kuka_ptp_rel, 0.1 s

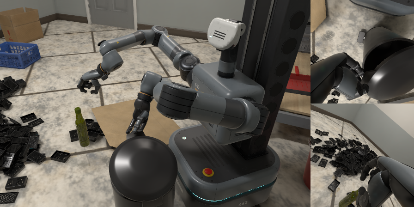R joints 73 101 -62 114 -116 73 -110, 557 -359 468, 15 -10 -98, 83 -53 18, 5, tips 17 31 108, 25 62 109, 6 44 75, -13 40 67. L joints 113 28 -89 122 86 -100 -9, 423 -16 447, 64 72 -27, 1 34 94, 11, tips 17 -33 123, 25 -61 124, 6 -61 124, -14 -60 121. Torso joints 24. Camera 601 722 1075, -28 -79 -55, -94 34 0

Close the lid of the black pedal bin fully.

R: PTP_REL {A1 -0.06, A2 0.16, A3 -0.06, A4 -0.30, A5 -0.13, A6 -0.19, A7 -0.04}
R: GRIP(5.4)
L: PTP_REL {A1 0.83, A2 -4.35, A3 -2.90, A4 -3.15, A5 0.84, A6 0.12, A7 -0.18}
L: GRIP(10.4)
